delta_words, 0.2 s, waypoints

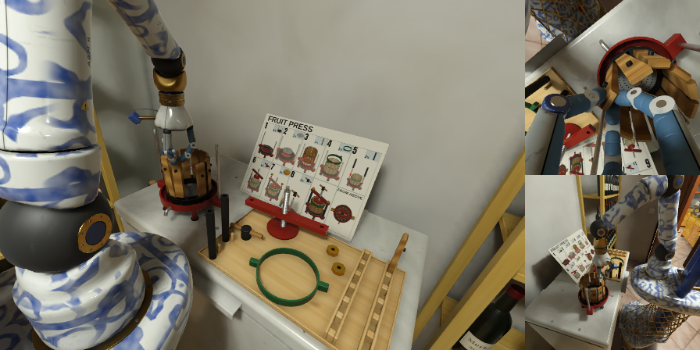R -221 312 611, -3 100 -4, 15 5 99, 9, tips 0 -16 146, 9 6 144, -9 6 144. Base. Camera 514, 3 50 87, 100 -5 0

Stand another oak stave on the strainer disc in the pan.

R down 11 tipaway 0 close 9t500513494i502493499m501492498
